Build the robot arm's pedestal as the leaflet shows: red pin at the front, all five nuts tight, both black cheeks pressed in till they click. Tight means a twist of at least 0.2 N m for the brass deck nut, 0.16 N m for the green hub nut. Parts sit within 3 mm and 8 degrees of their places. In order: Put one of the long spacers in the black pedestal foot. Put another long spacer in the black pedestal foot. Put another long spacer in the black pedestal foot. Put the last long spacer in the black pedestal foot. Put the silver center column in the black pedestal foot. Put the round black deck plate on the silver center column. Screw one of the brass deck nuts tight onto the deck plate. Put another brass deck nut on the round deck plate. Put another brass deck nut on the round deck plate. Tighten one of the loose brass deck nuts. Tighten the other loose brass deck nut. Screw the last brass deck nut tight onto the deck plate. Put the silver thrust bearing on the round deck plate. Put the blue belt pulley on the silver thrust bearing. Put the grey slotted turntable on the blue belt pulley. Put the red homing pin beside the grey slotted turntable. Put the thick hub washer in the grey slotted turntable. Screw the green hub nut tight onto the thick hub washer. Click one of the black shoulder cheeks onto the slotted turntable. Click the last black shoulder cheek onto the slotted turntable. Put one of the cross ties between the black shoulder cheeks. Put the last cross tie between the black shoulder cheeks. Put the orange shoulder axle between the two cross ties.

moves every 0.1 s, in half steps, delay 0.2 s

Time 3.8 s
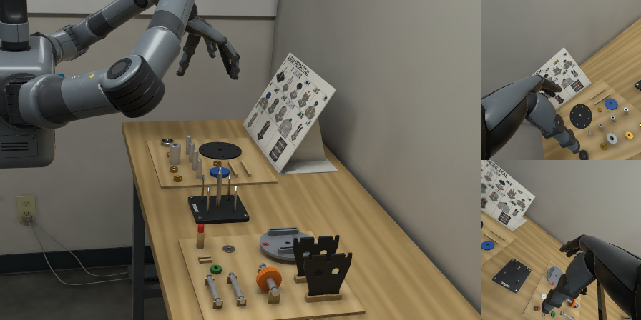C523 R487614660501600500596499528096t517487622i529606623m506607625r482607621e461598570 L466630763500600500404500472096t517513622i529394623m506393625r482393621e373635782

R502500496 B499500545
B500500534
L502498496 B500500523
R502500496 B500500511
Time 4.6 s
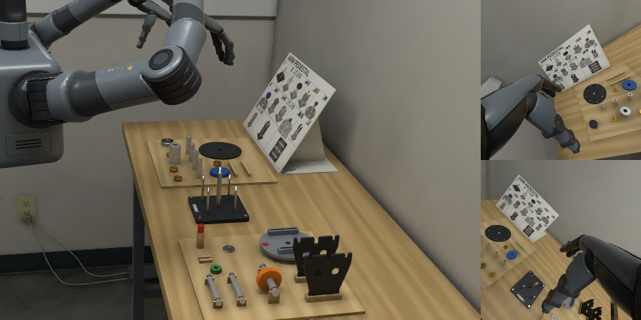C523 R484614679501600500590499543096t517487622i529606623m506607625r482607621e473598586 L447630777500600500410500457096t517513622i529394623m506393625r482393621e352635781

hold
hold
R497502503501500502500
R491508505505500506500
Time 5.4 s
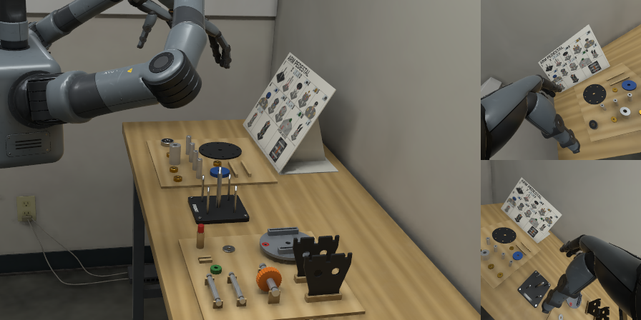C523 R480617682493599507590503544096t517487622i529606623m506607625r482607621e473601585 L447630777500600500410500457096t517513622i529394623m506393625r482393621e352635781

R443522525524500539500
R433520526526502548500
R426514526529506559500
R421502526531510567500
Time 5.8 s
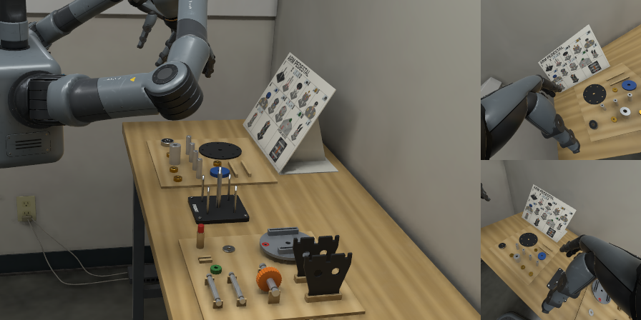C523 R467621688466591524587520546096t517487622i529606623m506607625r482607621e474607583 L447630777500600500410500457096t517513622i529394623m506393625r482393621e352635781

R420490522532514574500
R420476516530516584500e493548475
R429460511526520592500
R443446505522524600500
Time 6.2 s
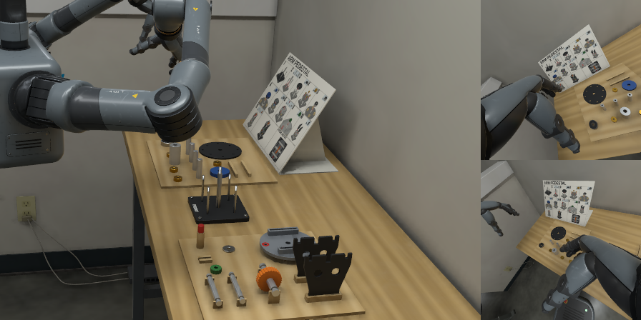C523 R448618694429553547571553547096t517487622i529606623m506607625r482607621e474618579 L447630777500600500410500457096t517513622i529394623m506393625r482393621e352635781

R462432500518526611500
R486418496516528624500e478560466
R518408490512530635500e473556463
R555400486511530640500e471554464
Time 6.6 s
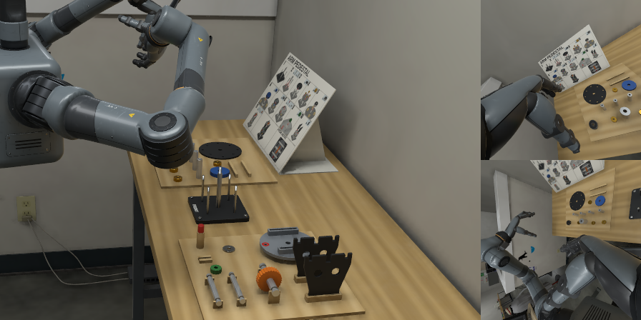C523 R439601696427481565522584549096t517487622i529606623m506607625r482607621e471630573 L447630777500600500410500457096t517513622i529394623m506393625r482393621e352635781

R593398478511530640500e471544467
R624406472512530635500e472530469
R644422465514532628500e476520473
R661440457517532623500e481518480
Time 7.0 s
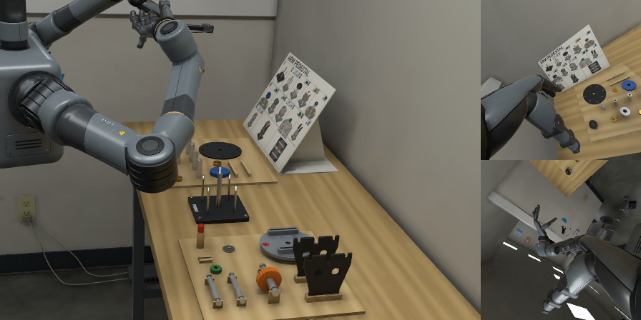C523 R459578691494430571452564560096t517487622i529606623m506607625r482607621e464637565 L447630777500600500410500457096t517513622i529394623m506393625r482393621e352635781

R666464448517532620500
R661492441514532615500
R648516434514532612500e485504484
R628542432513530611500e486508486
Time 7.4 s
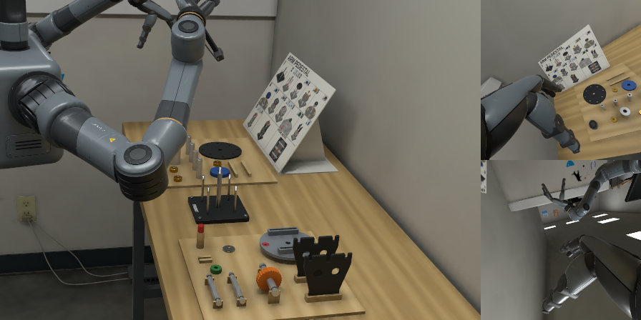C523 R496570680567450555438503578096t517487622i529606623m506607625r482607621e460638561 L447630777500600500410500457096t517513622i529394623m506393625r482393621e352635781

R607568431509528609500e487506490
R582588433506528606500e483504483
R557604433504526603500e483504485
R533616432501526600500e479508481
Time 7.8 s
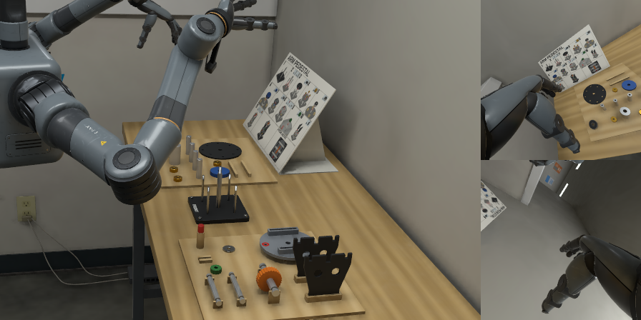C523 R520586664592514535473457586096t517487622i529606623m506607625r482607621e457639558 L447630777500600500410500457096t517513622i529394623m506393625r482393621e352635781

R512626429499526597500e474508477
R494632425495528592500e470510476
R482628424494530585500e465514477
R474618426492528573500e464514478
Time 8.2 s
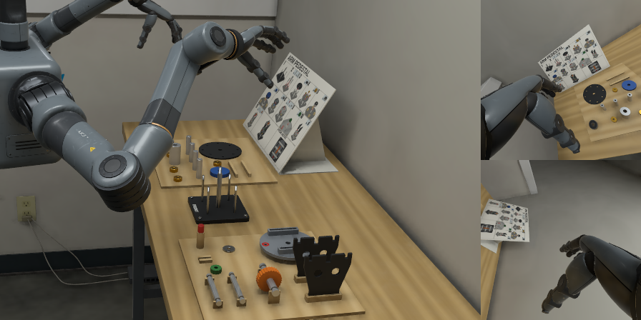C523 R523615648566573520524455586096t517487622i529606623m506607625r482607621e451642553 L447630777500600500410500457096t517513622i529394623m506393625r482393621e352635781

R470602432491526562500e465508477
R469586440490524552500e470504478
R470570447491522543500e472502481
R472556453493518536500e472506484
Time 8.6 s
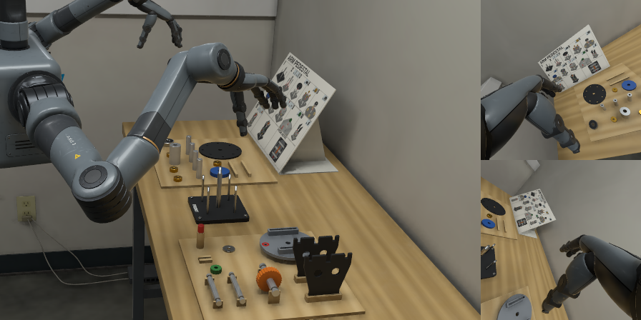C523 R515639633528596507557477579096t517487622i529606623m506607625r482607621e443645549 L447630777500600500410500457096t517513622i529394623m506393625r482393621e352635781

R476546461494516528500e478500489
R479536468493514523500
R481526477494510518500
R487516484496506511500
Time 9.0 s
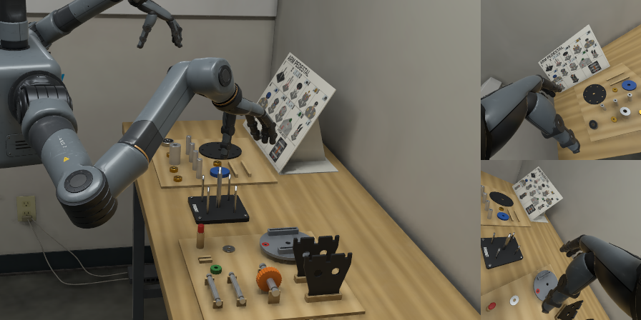C523 R509649624506600502570495571096t517487622i529606623m506607625r482607621e438646546 L447630777500600500410500457096t517513622i529394623m506393625r482393621e352635781

R492510491498502507500
hold
hold
hold
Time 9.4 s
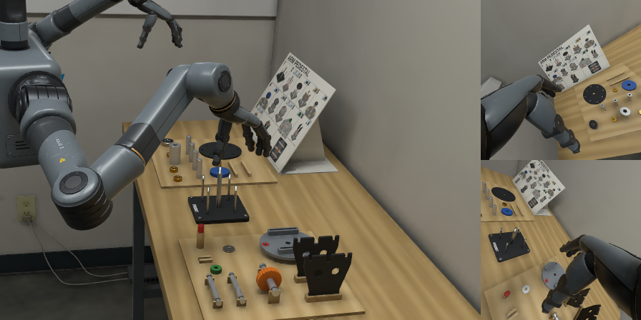C523 R507652622500600500572500569096t517487622i529606623m506607625r482607621e437647545 L447630777500600500410500457096t517513622i529394623m506393625r482393621e352635781

Rm500498500
Rm500481499r501490501
Rm500456486r504458495
Ri500499500m500444464r505436468
Rm500456457r504446449
Rm500479467r501474453
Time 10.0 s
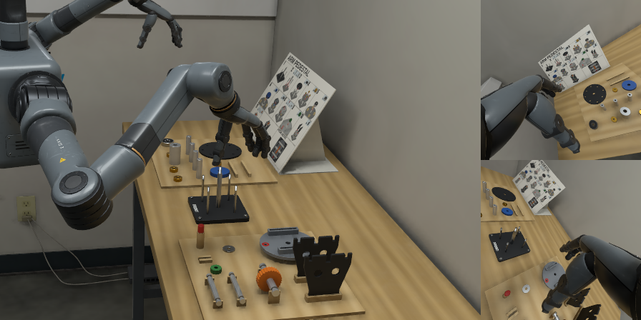C523 R507652622500600500572500569087t517487622i529606623m506576618r484581621e437647545 L447630777500600500410500457096t517513622i529394623m506393625r482393621e352635781

Rr500495474
Rm500498493
Rm500500495r500500497
hold
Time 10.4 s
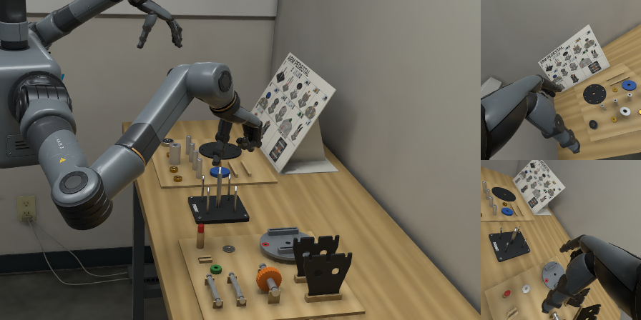C523 R507652622500600500572500569071t517487622i529605624m506544579r487540570e437647545 L447630777500600500410500457096t517513622i529394623m506393625r482393621e352635781

Lr501511502
Lr504542495
Lr505564468
Lr504554450
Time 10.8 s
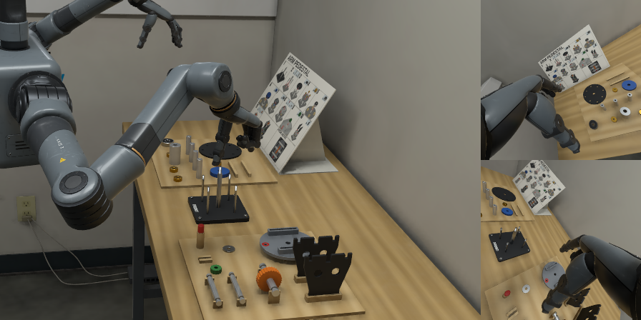C523 R507652622500600500572500569071t517487622i529605623m506544575r487540567e437647545 L447630777500600500410500457096t517513622i529394623m506393625r482395621e352635781

Lr501527455
hold
Lr500501492
Ri500499501 Lm500501500r500499494
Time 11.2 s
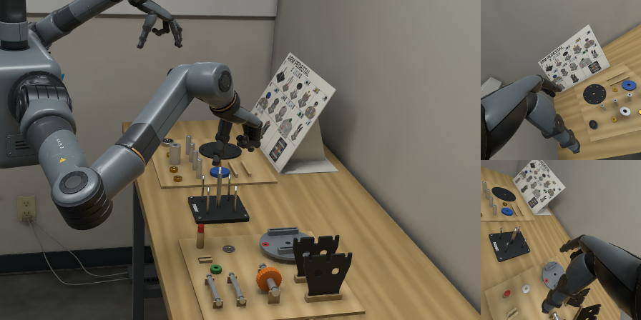C523 R507652622500600500572500569071t517487622i529605623m506544575r487540567e437647545 L447630777500600500410500457096t517513622i529394623m506393625r487461574e352635781

R503506500t500506502i499489502 L503502497500502500500t500494502i499506501m500506500r500499496
R506518501500498500500t500511502i498483502 L508508494500504500500t500489502i499511501m500512500
R511538504500494500500t500512502i499486501 L517518483500510500500t500488502i499511501m500512500
R519560508500488500500t500511500i499490499 L528528474500516500500t500489500i499512500m500512500
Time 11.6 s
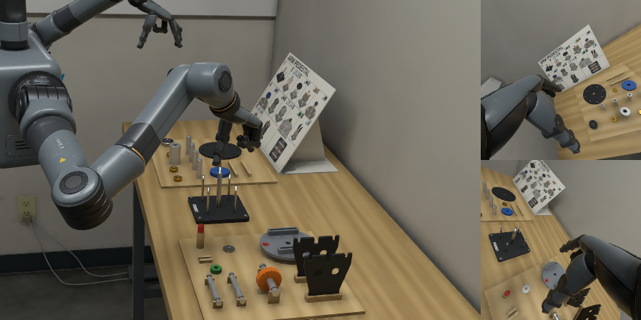C523 R507652622500600500572500569069t517488622i529603624m506544575r487540567e437647545 L447630777500600500410500457096t517512622i529395624m506395625r487460567e352635781

R528578509500486500500t500510499i499491499 L539540466500522500500t500490500i499512500m500512500
R530586509500486500500t500509500i499491500 L549552455500528500500t500491500i499511500m500512500
R528582509499486498500t500511500 L557560446499534498500t500489500i499511500m500512500
R521572506499488498500t500505500i500495500r500500499e502508506 L557564441499536498500t500489500i499512500m500512500
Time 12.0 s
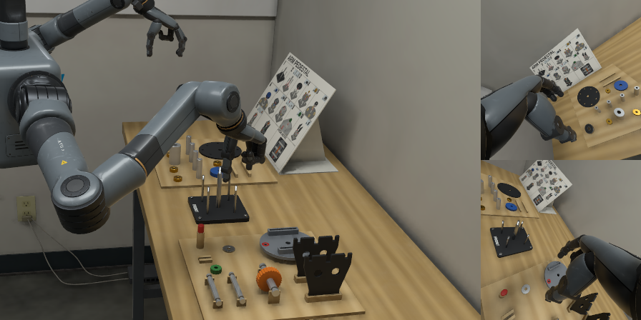C523 R512667623499600500565501576043t517504624i527584625m506544575r487540567e436650546 L454637771500600500405500470067t517496624i527413625m506412625r487460567e357639781

R514554504499492498500t501515499i499485498m500500498r500500497 L555566440500536497500t500491500i499510500m500507500
R507536502500496500500t500501500i500500499m500500501r500500499 L550568438500538497500t500491500i500505500m500505500
R501520502t500501500i500499500m500500501 L546568437499538498500t500498499i500502499
Rt499496500i501508501r500500502 L545568435499538498500t501487497i499508498m500509498r500500498
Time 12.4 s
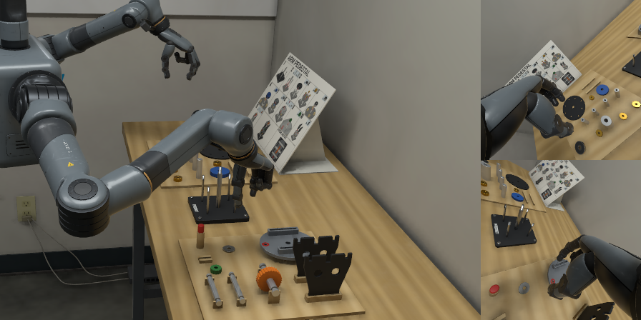C523 R516680624500600498560502580031t517513624i526576625m506544574r487540566e437652547 L465649759500600500400500493044t517485624i526425625m506424625r487460567e363644780

Rr500500501 L541568433499536498500t500498500i500501500m500502500r500500499
R500500500 L535566433499536498500t500492499i500504500m500504499
L530566432502538499500t499503501i500496501m500497501r500500501
L527566435502536499500
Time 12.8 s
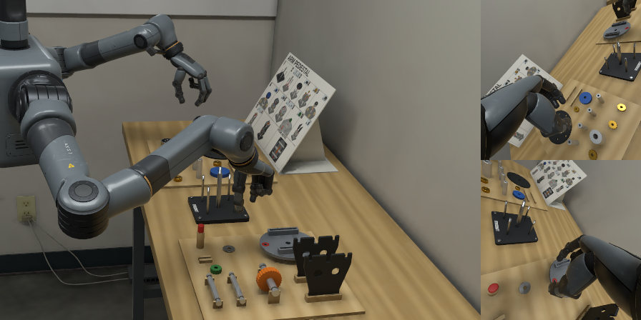C523 R516682625499600499559501581031t517513623i526578625m506544575r487540567e437653548 L475666743500600500403500525030t518476623i526430624m506430624r487460566e373653775

L524562437499534498500
L519552444499530498500
L513544456499524498500
L509538467499518498500
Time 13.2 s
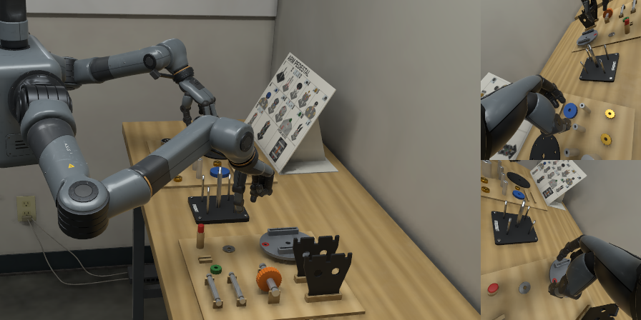C523 R516682625500600499559501581032t517513623i526579625m506544575r487540567e437653548 L481680729500600500413500549034t517478623i526428625m506428625r487460567e380659771

L505532478500510500500
L502524490500504500500
L500516497500502500500
hold
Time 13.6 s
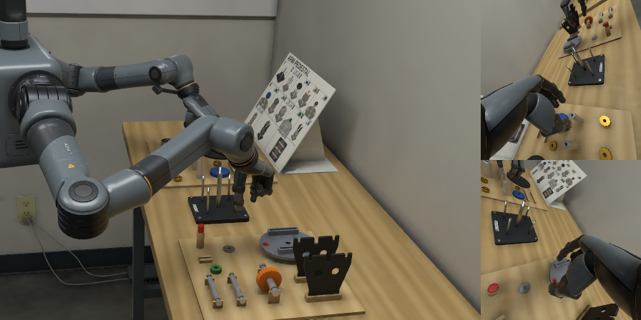C523 R516682625500600499559501581032t517513623i526579625m506544575r487540567e437653548 L482688723500600500419500559035t517479623i526428625m506428625r487460567e382661769

hold
L500500500
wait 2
Lt500499500m500501500
L500508500t500495500i500505500m500505500
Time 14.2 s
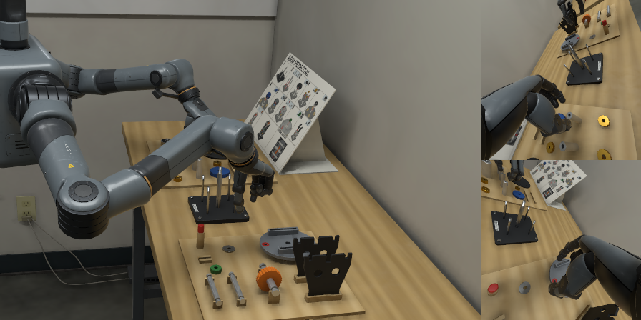C523 R516682625500600499559501581032t517513623i526579625m506544575r487540567e437653548 L483689723500600500420500560035t517479623i526428625m506428625r487460567e382662769

L499518498
L499532498t500495500m500505500
L499542498t500496500i500505500m500505500
L499538498t500497500i500505500m500505500
L499524498t500497500i500505500m500505500
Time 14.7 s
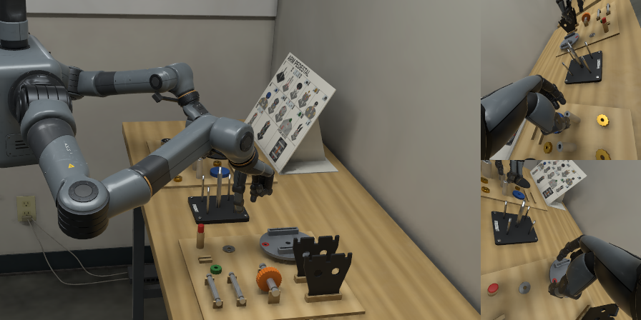C523 R516682625500600499559501581032t517513623i526579625m506544575r487540567e437653548 L482694723500600500420500560024t517473623i525432625m506433625r487460567e381664768

L499512498t500496500i500505500m500505500
Li500505500m500505500
Lt500496500i500505500m500505500
Lt500496500i500505500m500505500
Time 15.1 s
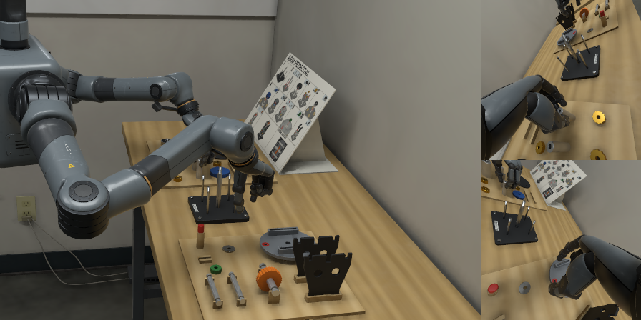C523 R516682625500600499559501581032t517513623i526579625m506544575r487540567e437653548 L482699722500600500420500560014t517470623i525438625m506439625r487460567e380665767

Lt500501500i500505500m500501500
L500500500t500501500i499506500
Lt500496499i500502499m500503499
Lt501489497i500502498m500505498r500500498
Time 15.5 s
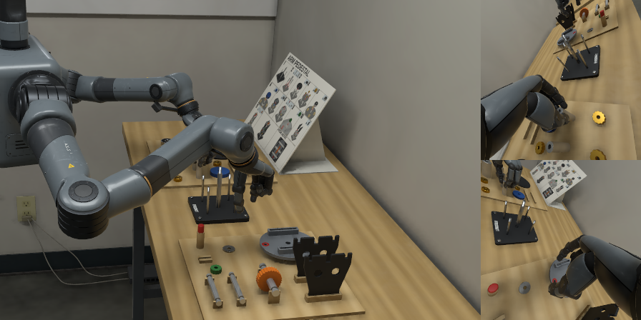C523 R516682625500600499559501581032t517513623i526579625m506544575r487540567e437653548 L482699722500600500420501560010t517469624i524443625m506442625r487460567e380665767

Lt501485496i500502498m500507497r500500497
Lt501487497
Lt500489497r500500497
Lt500491497m500508496r500500497
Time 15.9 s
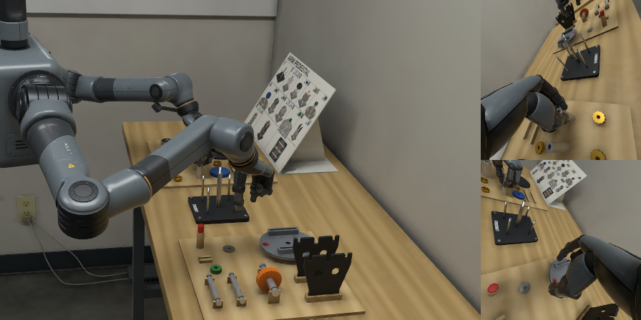C523 R516682625499600499559501581032t517513623i526579625m506544575r487540567e437653548 L482699722500600500420500560006t517466623i524445624m506442625r487460565e380665767

L500496500
L500482500r500500497
L500466500
L500456497
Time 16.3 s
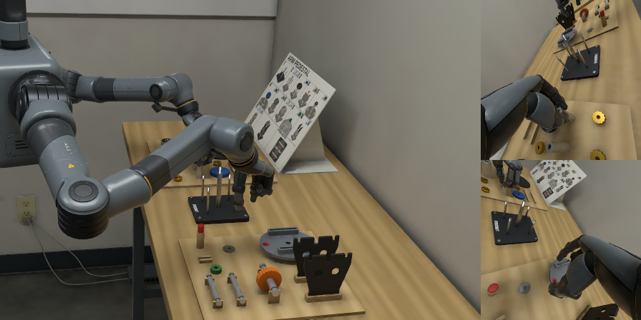C523 R516682625500600499559501581032t517513623i526579625m506544575r487540567e437653548 L482698722500600500420500560005t517466623i524446624m506442625r487460561e380665767

L501452494500502500500t500490497r500499497
L503464482500506500500
L506476467500510500500
L510480448500514500500
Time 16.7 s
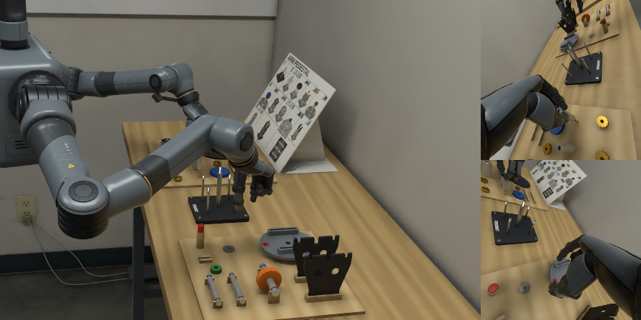C523 R516682625500600499559501581032t517513623i526579625m506544575r487540567e437653548 L482689721501600500420501560005t517466623i524446624m506442625r487459558e383662768

L511476432500518500500r500498499
L514468416500520500500
L517464406500524500500
L516464402499526498500
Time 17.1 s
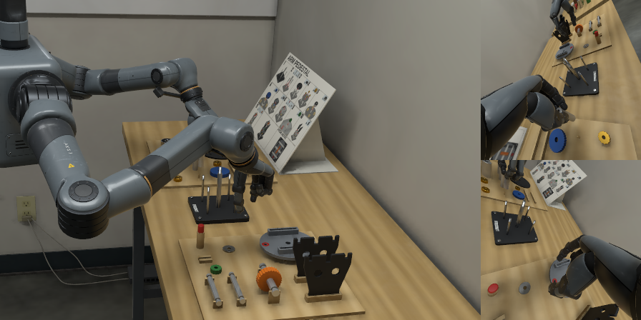C523 R516682625500600499559501581032t517513623i526579625m506544575r487540567e437653548 L484684709501600500428500569005t517466623i524446624m506442625r487458557e392661764

L516464402498526501500
L517462401498526501500
L517464404499526498500
L515468413499524498500t499490497
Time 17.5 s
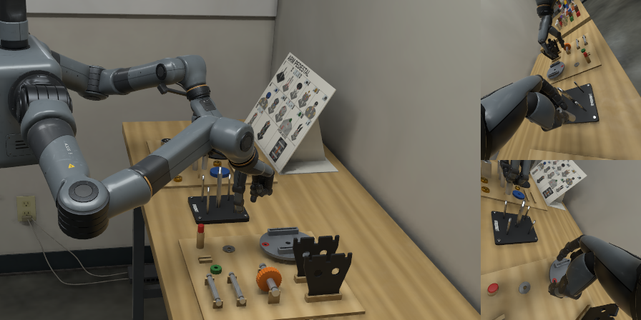C523 R516682625500600499559501581032t517513623i526579625m506544575r487540567e437653548 L488676688500600500442500582005t517466623i524446624m506442625r486457556e407657755

L511474424499520498500t500489496m500509496
L507494442499514498500t499490497
L504516461500510500500
L502528477500506500500t500490497
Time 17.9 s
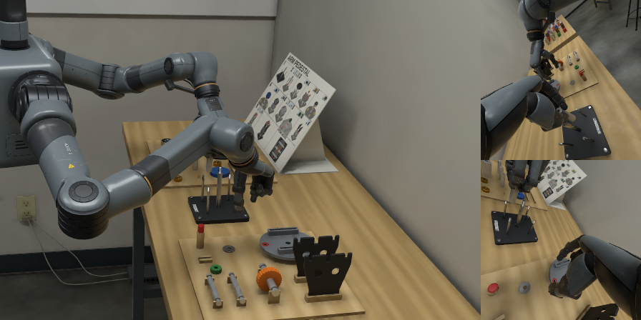C523 R516682624500600499559501581032t517513623i526579625m506544575r487540567e437653548 L490671670500600499457501590005t517466623i524446624m506442625r486457556e417653746

L502528490
L500518497
hold
hold
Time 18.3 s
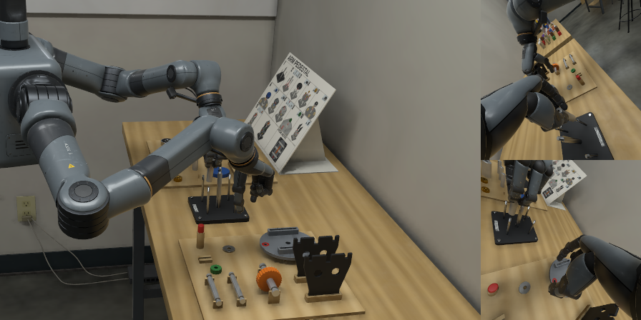C523 R516682625500600499559501581032t517513623i526579625m506544575r487540567e437653548 L491676665500600500460500592005t517466623i524446624m506442625r486457556e418655744

hold
hold
L498502501500500497500
L497504500499500496500
L496504501499500496500
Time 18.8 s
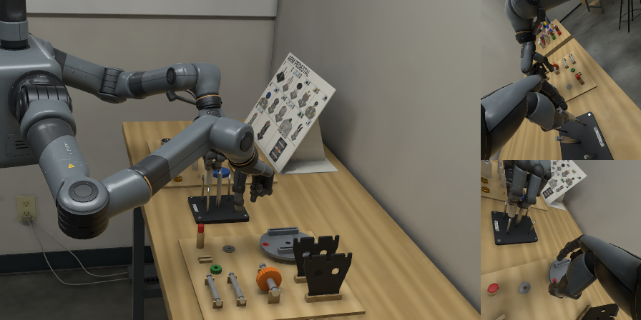C523 R516682625499600499559501581032t517513623i526579625m506544575r487540567e437653548 L491676665500600499460501592005t517466623i524446624m506442625r486457556e417655744

L496504501499500496500
L496506498501500494500
L497506500
L498504501500500497500
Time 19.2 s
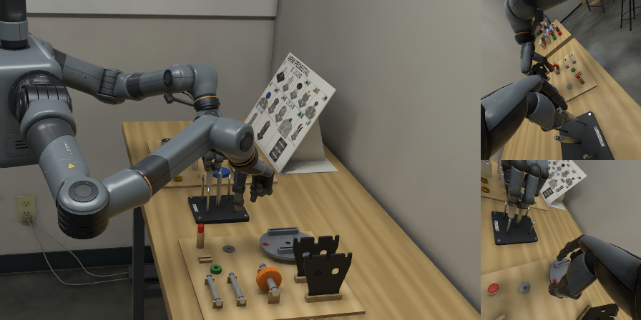C523 R516682625499600499559501581032t517513623i526579625m506544575r487540567e437653548 L490677666503600499460502592005t517466623i524446624m506442625r486457556e416656745

L498504501
L500506500
L500510500
L499508498
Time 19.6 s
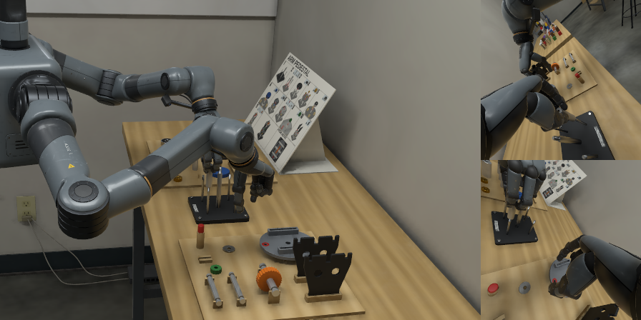C523 R516682625499600499559501581032t517513623i526579625m506544575r487540567e437653548 L490679666506600499460503592005t517466623i524446624m506442625r486457556e415657745

L500506500
hold
hold
hold
